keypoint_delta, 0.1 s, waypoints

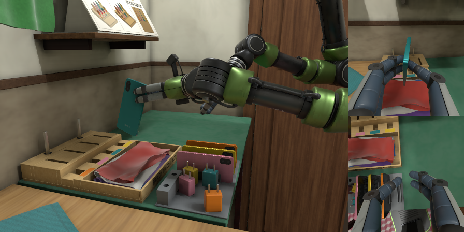R 101 193 843, -52 84 17, 32 0 95, 16, tips 0 -17 146, 12 15 147, -12 16 147. L -90 126 720, -90 23 38, 41 9 91, 2, tips 0 10 144, 12 -9 146, -12 -9 146. Base. Camera 350, 0 25 97, 100 1 0

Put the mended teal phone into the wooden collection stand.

R499500501501499503498500495t500500500i500500500m500500500 L445496559507547478513549486t500481491i500521488m500519491 B499500500
